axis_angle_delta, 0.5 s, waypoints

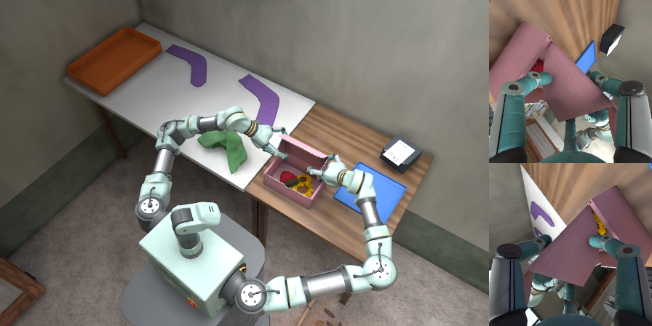R 585 -108 156, 30 72 -63, -88 -5 -47, 66, tips 0 -41 146, 35 22 147, -35 20 146. L 572 55 157, 40 -67 -63, 88 8 48, 66, tips 0 42 147, 35 -21 147, -36 -21 147. Base. Camera -208 -428 1345, 43 38 -81, 64 -77 -2

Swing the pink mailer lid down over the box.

right position: -1.9 -0.2 -2.4; rotation: 0.04 -1.00 0.08 17.0; gripper: 6.6; thumb: 0.0 0.0 0.0; index: -0.2 -0.1 0.0; middle: 0.0 -0.1 0.0
left position: -1.7 -0.1 -2.4; rotation: 0.10 -0.99 -0.08 16.9; gripper: 6.6; thumb: 0.0 -0.1 0.0; index: -0.1 0.1 0.0; middle: 0.0 0.0 0.0
base: 0.1 0.0 0.0
